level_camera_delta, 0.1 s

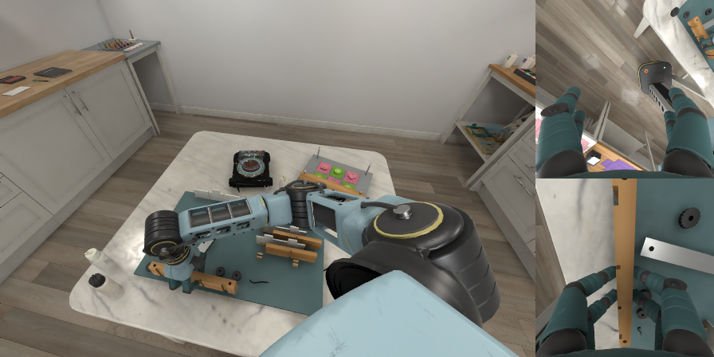R -201 591 214, 0 100 0, 21 0 98, 13, tips 19 -15 130, 19 15 131, -19 15 130, -19 -15 130. L -479 180 -110, 0 100 0, 85 0 53, 112, tips 19 66 131, 19 -66 131, -19 -66 131, -19 66 131. Base. Head -43 46. Camera 654, 0 71 70, 100 0 0

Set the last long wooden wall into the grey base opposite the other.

R515435510500503500487t500522489i500466479m500467479r500533480 L500500500500500500500 B500500500
